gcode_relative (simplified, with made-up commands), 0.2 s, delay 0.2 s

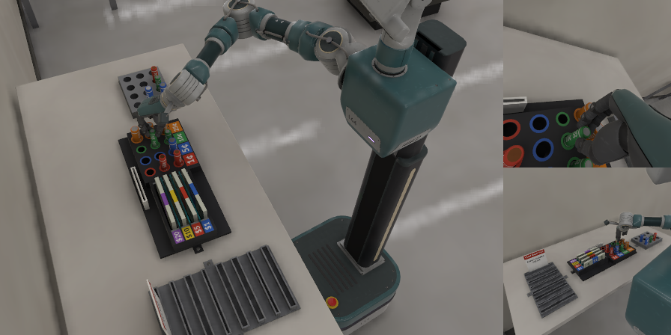R 520 -386 95, 6 -1 -100, 65 -76 5, 10, tips 15 33 124, 24 59 126, 6 58 124, -10 43 56, -22 42 51. Base. Camera 784 588 1179, -32 -52 -79, -86 51 1

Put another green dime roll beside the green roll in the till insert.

G91 G1 X-0.5 Y-0.6 Z-3.9 A0.0 B0.0 C0.0 S0.0
